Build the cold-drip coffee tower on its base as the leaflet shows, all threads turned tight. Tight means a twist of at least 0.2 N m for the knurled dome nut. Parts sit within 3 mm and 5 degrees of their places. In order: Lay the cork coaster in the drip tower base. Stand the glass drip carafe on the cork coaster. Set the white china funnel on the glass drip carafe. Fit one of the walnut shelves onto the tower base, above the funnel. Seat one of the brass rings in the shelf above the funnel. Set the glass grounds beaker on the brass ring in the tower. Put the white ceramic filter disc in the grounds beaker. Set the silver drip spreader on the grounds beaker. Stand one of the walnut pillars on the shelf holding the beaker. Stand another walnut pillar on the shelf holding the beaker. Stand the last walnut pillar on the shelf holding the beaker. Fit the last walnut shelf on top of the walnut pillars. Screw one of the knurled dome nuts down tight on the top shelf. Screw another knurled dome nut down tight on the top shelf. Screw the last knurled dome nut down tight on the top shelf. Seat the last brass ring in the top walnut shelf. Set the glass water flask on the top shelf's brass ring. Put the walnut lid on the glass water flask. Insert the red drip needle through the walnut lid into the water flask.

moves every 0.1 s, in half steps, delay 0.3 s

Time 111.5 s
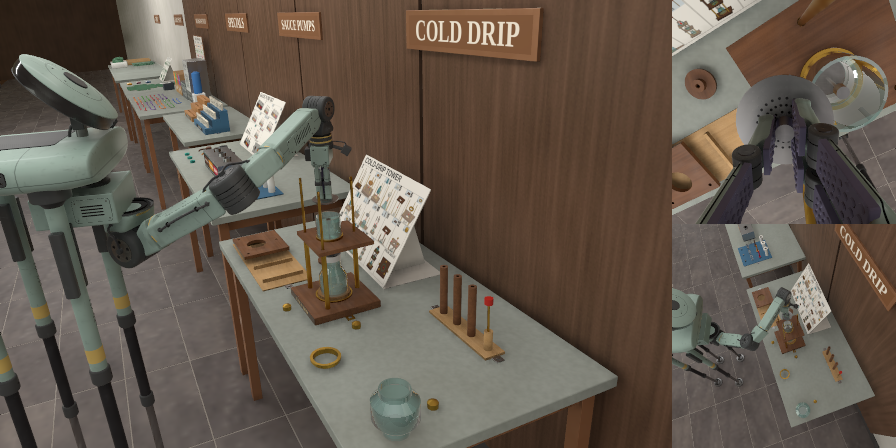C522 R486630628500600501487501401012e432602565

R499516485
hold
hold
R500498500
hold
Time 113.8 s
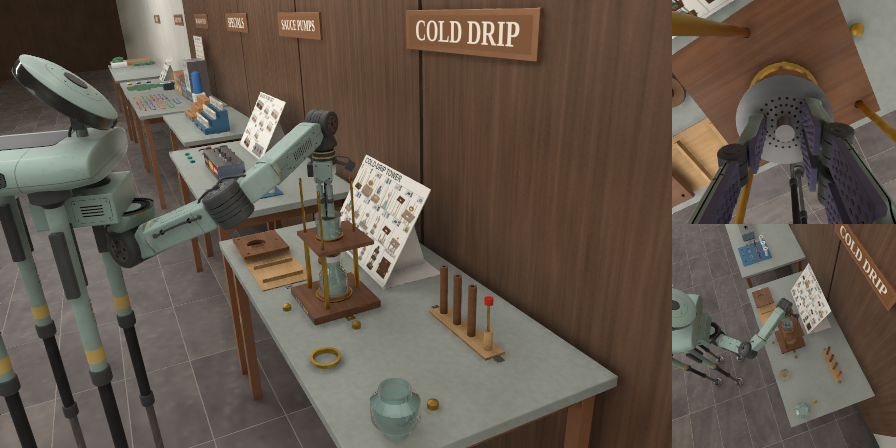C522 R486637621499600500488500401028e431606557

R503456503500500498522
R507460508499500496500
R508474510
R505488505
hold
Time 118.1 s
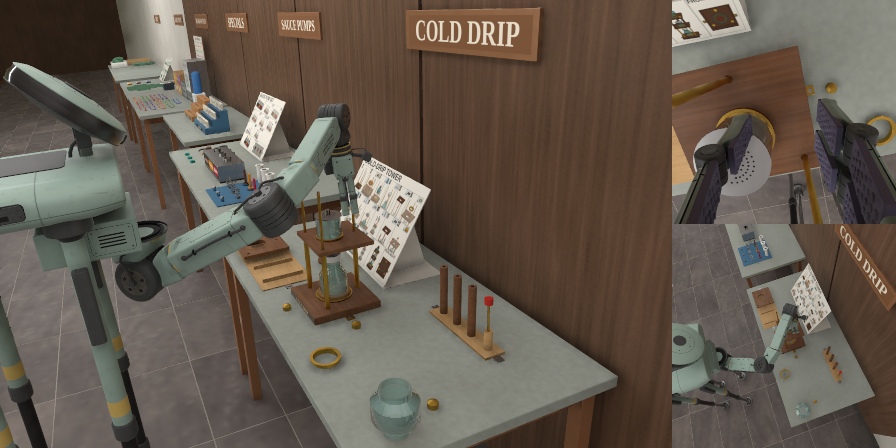C522 R504633608514599502517500401050e458604529

R571554466507500463500
R570552468508500461500
R570554468508502461500
R570556468508502461500
R567554471507502463500
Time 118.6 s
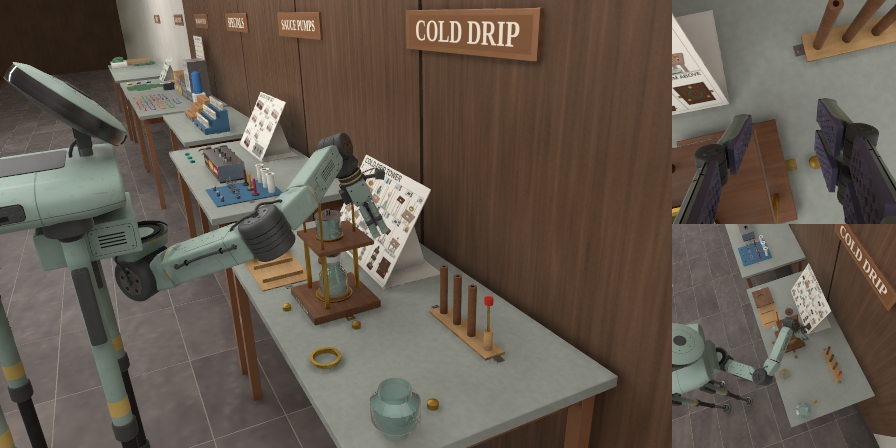C522 R523647599545589508516501401050e457613513

R563554473505502462500
R558554477504502463500
R554552482503504465500
R549548486504504468500
R542538491503502474500
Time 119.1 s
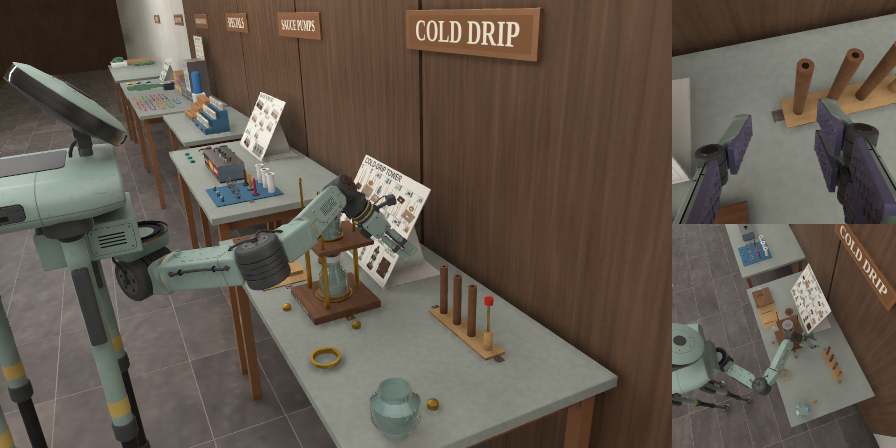C522 R540660591572568511515501401050e455624503

R532528492503502483500
R516514495
R505506498500500496500
hold
hold
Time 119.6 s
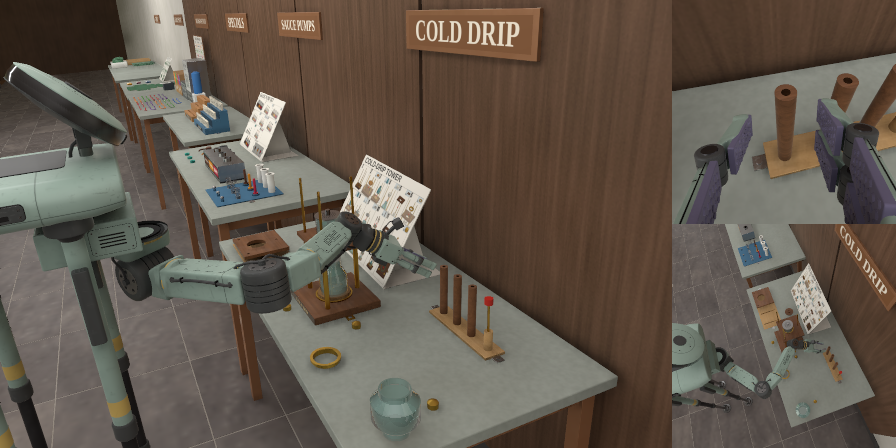C522 R551670589585551511513500401050e456634502

R518510501
R537520504
R546528507
R544526508
R540524506
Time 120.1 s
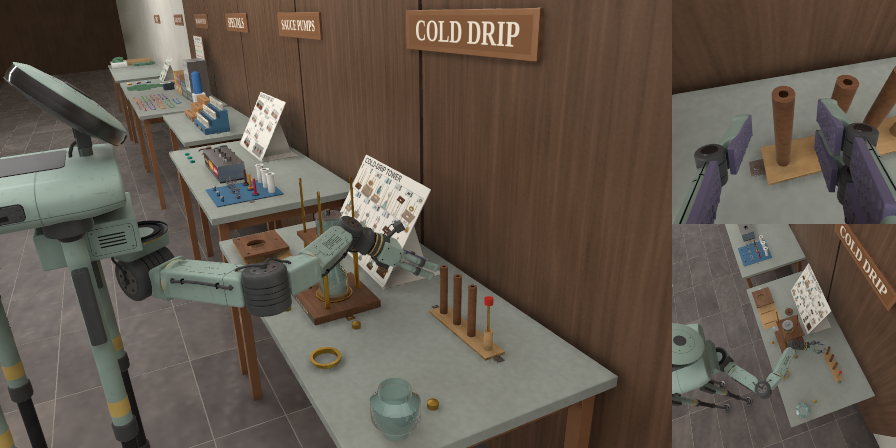C522 R554672589586550511513500401050e457636504

R534520505
R520512502
hold
hold
R500500500500500500463
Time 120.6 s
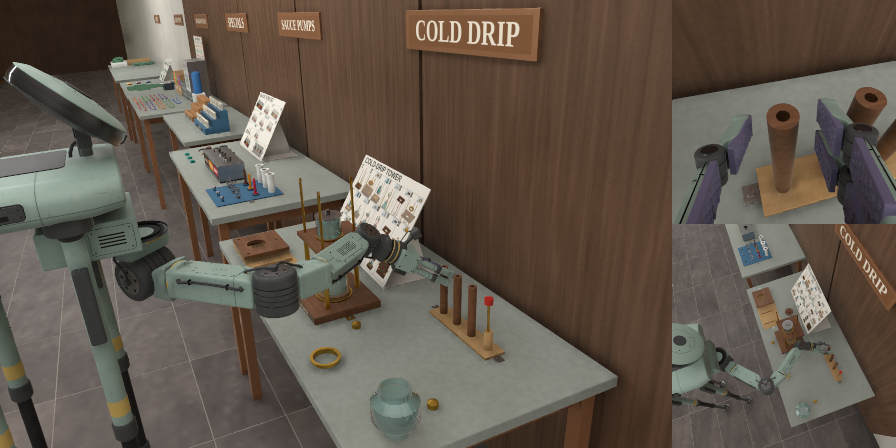C522 R564678590586550511513500401050e460640509

hold
hold
hold
hold
hold
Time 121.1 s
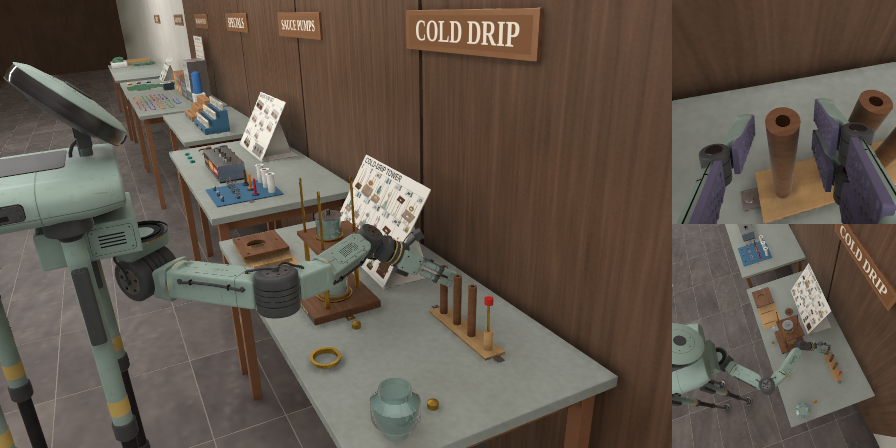C522 R564678590586550511513500401038e460640509

hold
hold
R500496500
R500482500
R500466500500500500490
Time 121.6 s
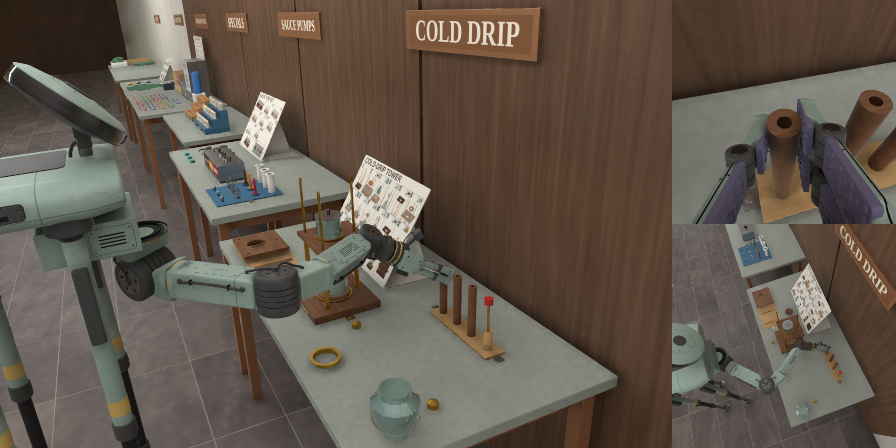C522 R564678590586550511513500401019e460640509

R500456500
R500454500
R500460500e499474502
R500468500e499478502
R500482500e499484502
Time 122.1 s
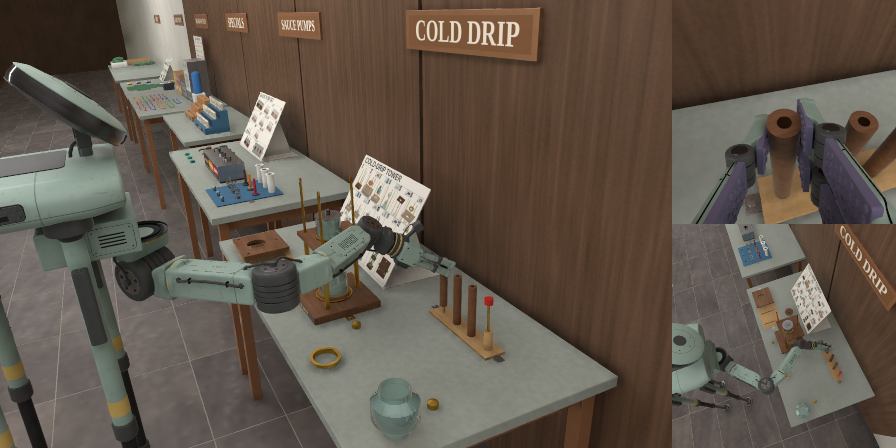C522 R564670590586550511513500401019e460636509

hold
hold
hold
R490480506
R479456513500498500500
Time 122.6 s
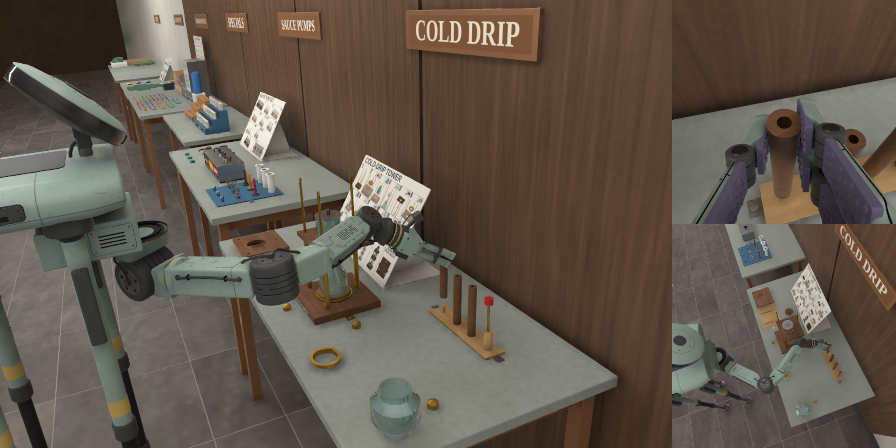C522 R564665590586550511513500401019e460632509

R465432522500496500500
R458420527499494502500
R449412534499492502500
R448410535500492500500
R446408536500492500500e485442506
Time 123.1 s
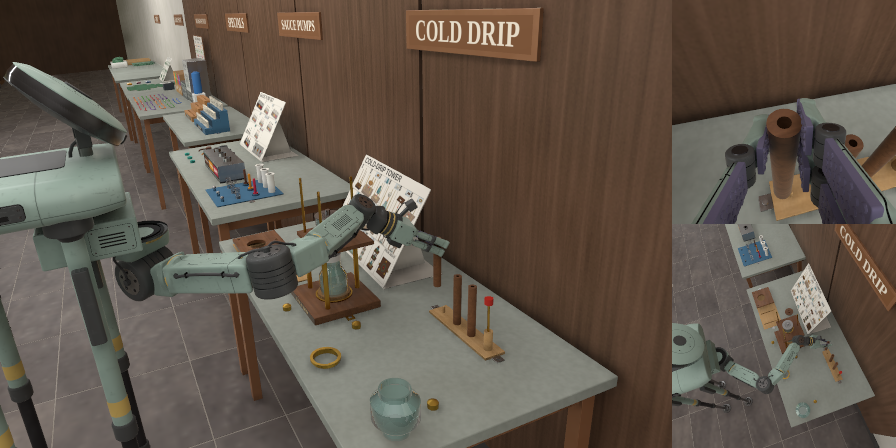C522 R558653594585550514516500401019e458625509

R444410535499492502500
R444410535500492500500
R445412538500492500500e499480513
R445410538500492500500e502484517
R445412538498492499500e507488524
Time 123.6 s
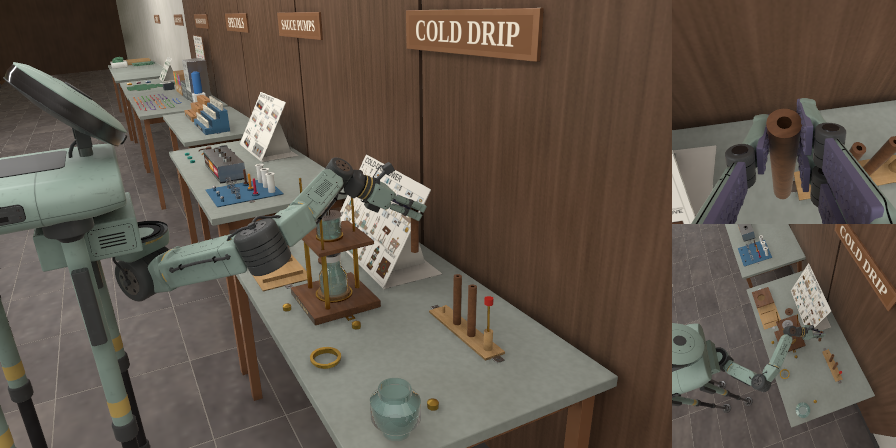C522 R543630603584551520523500403019e455612510

R446412536498494499500e507488529
R445414538500494500500e511492534
R442412539500492500500e511490538
R442416539501492498500e512490543
R439418540499492497500e510486549
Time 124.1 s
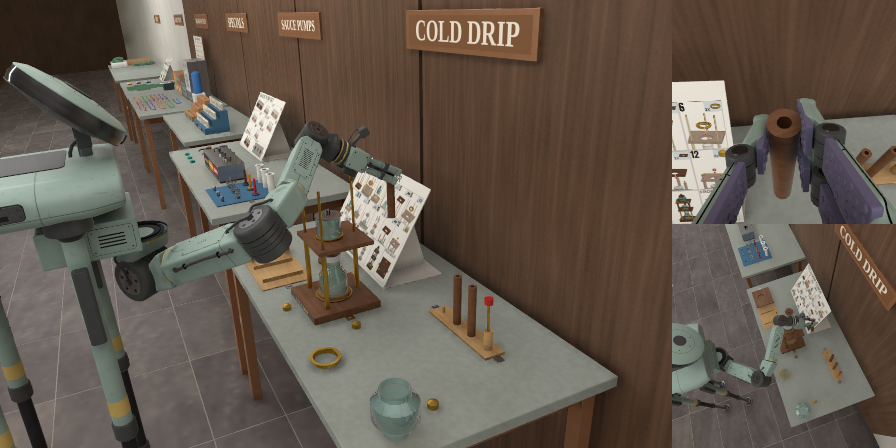C522 R528606613583550525529499404019e456609517

R439424540498494499500e502474549
R436432542500494500500e505480553
R439448540502494501500e505486549
R453476531e503492531
R471498518500498500500e499496513
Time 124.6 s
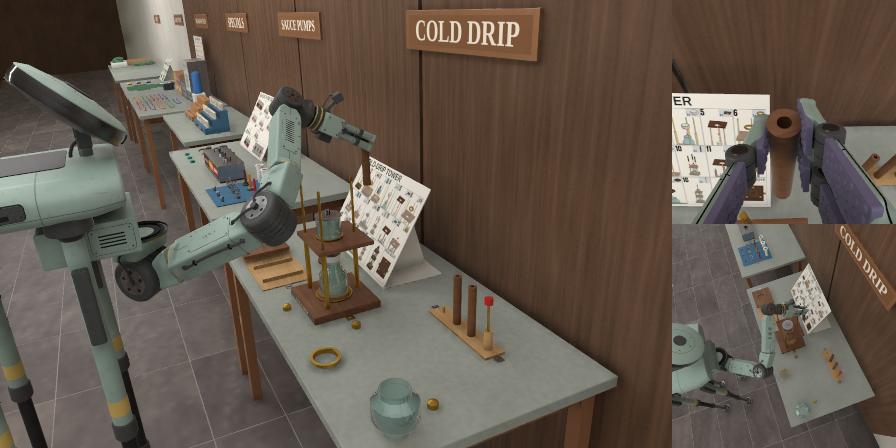C522 R512586623581550530536499407019e458604529

R485504510
hold
hold
hold
R500504500
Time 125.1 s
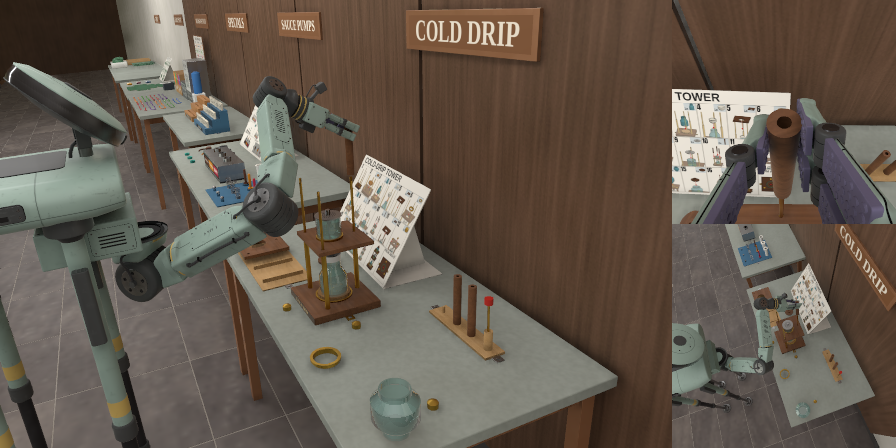C522 R505583628580550532538499407019e458603533

R500508500
R500512500
R500512500
R500512500
R500510500
R500508500
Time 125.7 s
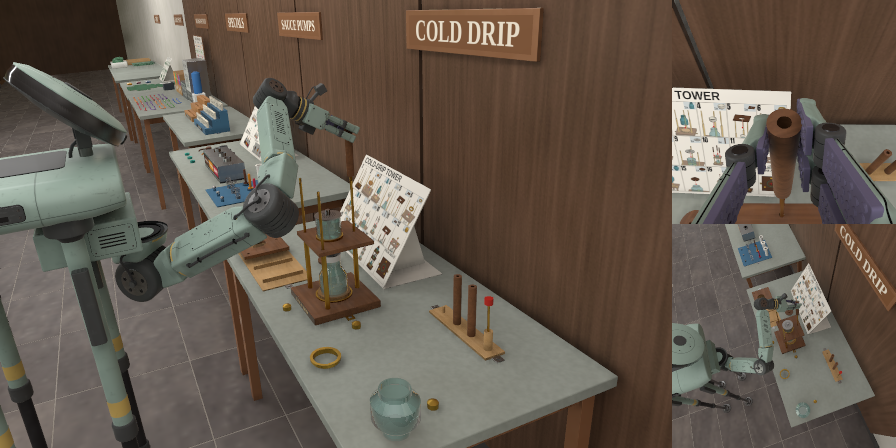C522 R505585628580550532538499407019e459604533

hold
hold
hold
R500522500
R500546500
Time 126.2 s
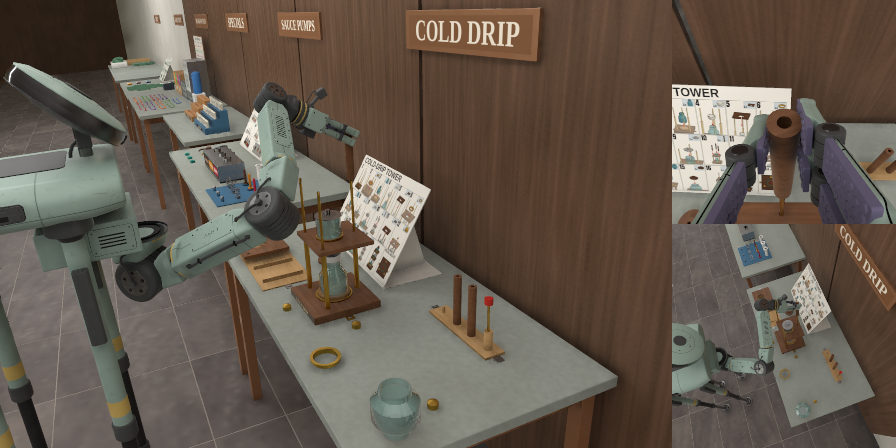C522 R505587628580550532538499407019e459605532

R500566500
R500570500
R500572500
R500572500
R500572500
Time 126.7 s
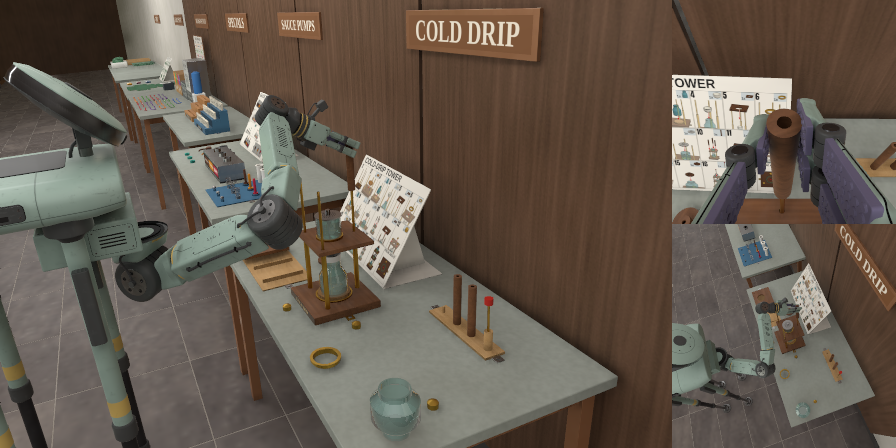C522 R505601628580550532538499407019e461611529

R498570499499498502500
R498572499
R500568500
R500560500
R500544500
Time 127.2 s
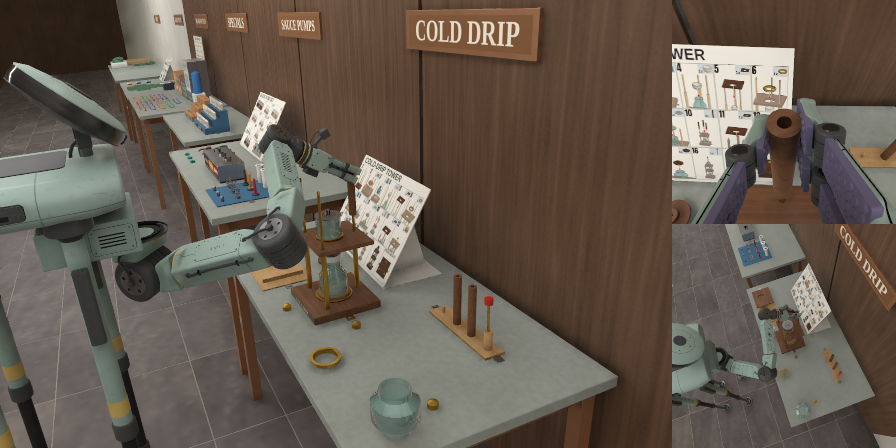C522 R505617628580550533538499408019e463621524

R500522500
R500508500
hold
hold
R500500500500500500517
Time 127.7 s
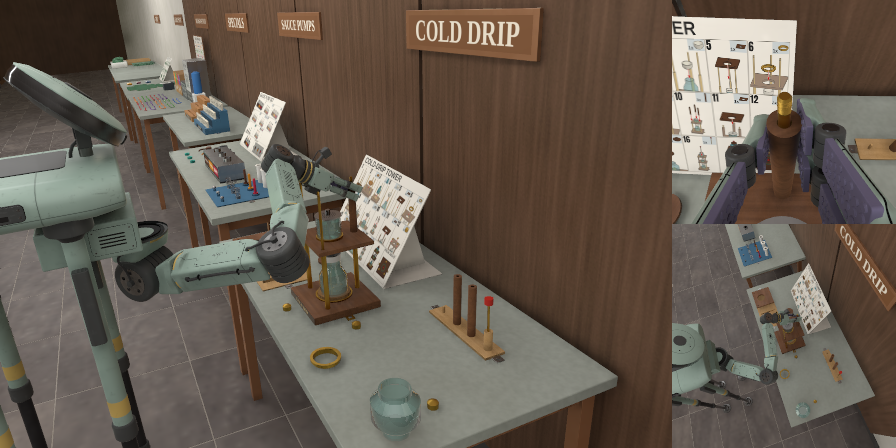C522 R505627628580551533538499408019e464626523

hold
hold
hold
hold
hold
R489494496
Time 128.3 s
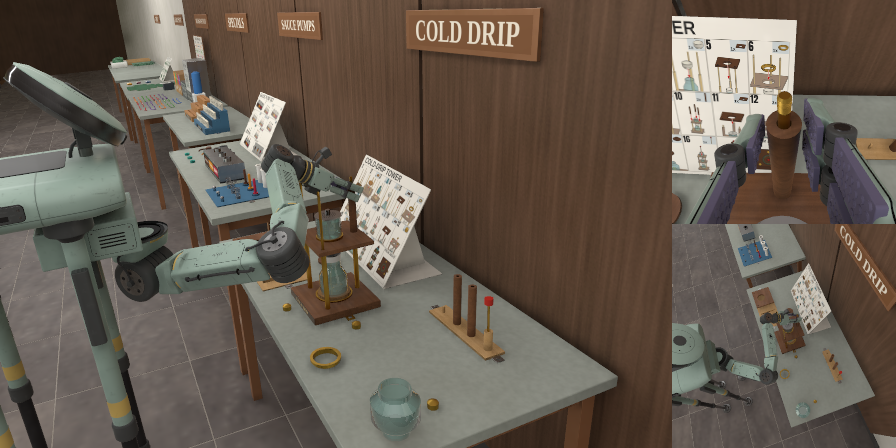C522 R505627628580551533538499408036e464626523

R470482488
R457470478
R454462472499502502500e494484490
R471458461498500503500
R500456443498498508500
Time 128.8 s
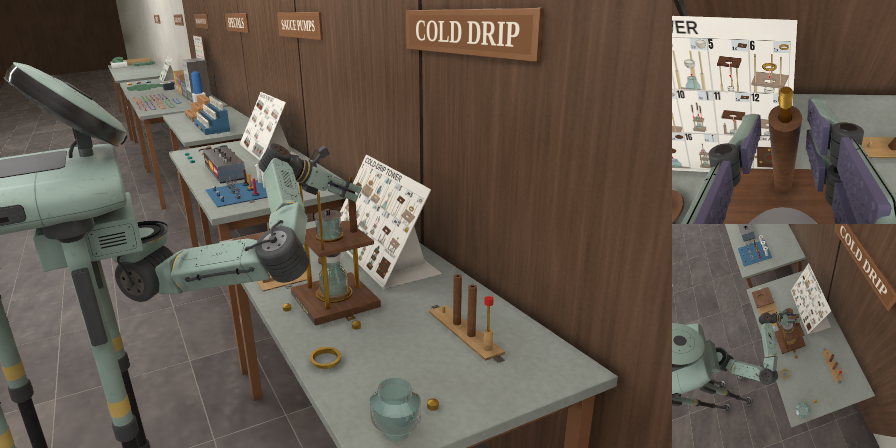C522 R501625626580551533539499408036e463624521

R534464425497498510500
R562482420497498510500
R577506424498498508500
R581530428499498506500
R580548434
